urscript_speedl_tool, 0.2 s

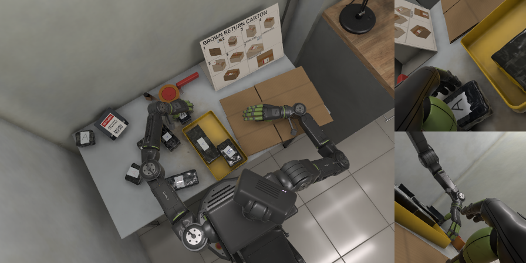R 177 1410 478, -83 55 3, -55 -82 -17, 96, tips 16 -13 121, 21 106 124, 4 106 125, -13 107 122, -28 104 102. L -164 1463 524, 0 100 -1, -86 0 -51, 82, tips 15 0 125, 21 -97 126, 4 -96 125, -12 -96 122, -28 -96 107. Base. Camera 1482, -6 96 28, 100 6 0

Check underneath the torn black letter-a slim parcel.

speedl(in_tool([0.000, 0.000, 0.000, 0.00, 0.00, 0.00]), a=5) # right
rq_move(0) # right
set_thumb([-0.008, -0.001, -0.005]) # right
set_index([0.000, 0.000, 0.000]) # right
set_middle([0.000, 0.000, 0.000]) # right
set_ring([0.000, 0.000, 0.000]) # right
set_little([0.000, 0.000, 0.000]) # right
speedl(in_tool([0.002, -0.002, 0.038, -0.02, 0.00, -0.02]), a=5) # left
rq_move(50) # left
set_thumb([0.000, 0.000, -0.004]) # left
set_index([0.000, -0.008, -0.004]) # left
set_middle([0.000, 0.000, -0.003]) # left
set_ring([0.000, 0.000, 0.000]) # left
set_little([0.000, 0.000, 0.000]) # left
set_base([0.000, 0.000, 0.00])
